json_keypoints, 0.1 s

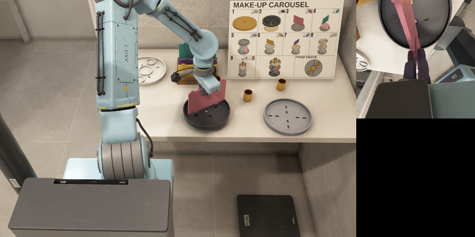R 435 -199 133, 0 0 -100, -86 -51 0, 4. Camera -460 -169 996, 66 4 -75, 3 -100 -3
{"arm": {"points": [434.5, -198.4, 253.4, 445.2, -192.8, 133.4, 424.4, -204.9, 133.4]}}

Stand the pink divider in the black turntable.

{"arm": {"points": [434.4, -198.4, 248.4, 443.4, -193.8, 128.4, 426.2, -203.9, 128.4]}}
